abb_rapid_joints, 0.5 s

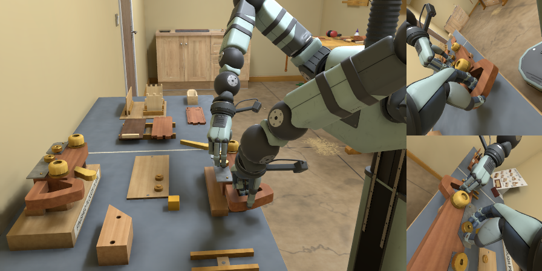R joints 137 19 33 121 5 -1 -56, 435 -28 965, 1 1 -100, 48 88 1, 20, tips 11 22 104, 20 56 105, 5 53 104, -8 34 50. L joints 131 35 29 114 9 -30 -101, 419 118 936, 0 0 -100, 9 100 0, 18, tips 13 -24 104, 20 -56 105, 7 -53 105, -8 -36 47. Torso joints 725. Base. Camera 675 746 1357, -22 -90 -37, -97 24 0
T_ROB_R: MoveAbsJ [137.3,19.3,33.1,121.5,5.3,-1.1,-55.7], vmax, fine, tool0;
T_ROB_R: g_MoveTo 20.0;
T_ROB_R: Set_thumb [10.6,22.2,103.9];
T_ROB_R: Set_index [19.9,56.4,105.1];
T_ROB_R: Set_middle [5.1,53.1,104.1];
T_ROB_R: Set_ring [-8.2,33.7,49.6];
T_ROB_L: MoveAbsJ [131.3,34.6,29.2,113.9,8.6,-30.1,-101.0], vmax, fine, tool0;
T_ROB_L: g_MoveTo 17.9;
T_ROB_L: Set_thumb [12.6,-24.1,104.2];
T_ROB_L: Set_index [20.0,-56.0,105.3];
T_ROB_L: Set_middle [6.6,-53.3,105.5];
T_ROB_L: Set_ring [-8.4,-36.4,46.6];
Set_torso [725.1];
Set_base [0.0,0.0,0.0];

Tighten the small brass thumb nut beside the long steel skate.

T_ROB_R: MoveAbsJ [137.2,19.1,33.2,121.3,5.2,-1.2,-55.8], vmax, fine, tool0;
T_ROB_R: g_MoveTo 34.9;
T_ROB_R: Set_thumb [12.2,14.9,104.0];
T_ROB_R: Set_index [20.0,61.9,105.0];
T_ROB_R: Set_middle [5.1,61.9,105.1];
T_ROB_R: Set_ring [-8.2,33.7,53.9];
T_ROB_L: MoveAbsJ [131.3,34.5,29.2,113.9,8.6,-30.1,-101.1], vmax, fine, tool0;
T_ROB_L: g_MoveTo 3.3;
T_ROB_L: Set_thumb [13.0,-46.6,96.3];
T_ROB_L: Set_index [18.8,-44.6,101.8];
T_ROB_L: Set_middle [5.4,-42.9,101.2];
Set_base [0.0,-0.1,0.0];
